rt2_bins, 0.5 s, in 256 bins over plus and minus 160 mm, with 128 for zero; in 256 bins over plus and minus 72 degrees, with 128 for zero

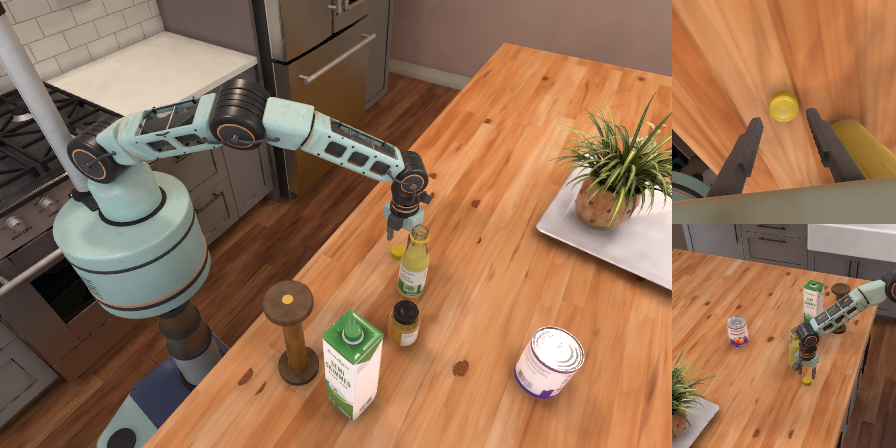R 417 -600 46, 0 0 -100, 0 -100 0, 50. Camera -242 -965 858, 53 47 -71, 65 -76 -2

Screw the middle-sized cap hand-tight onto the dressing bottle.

0 129 128 105 128 128 128 96
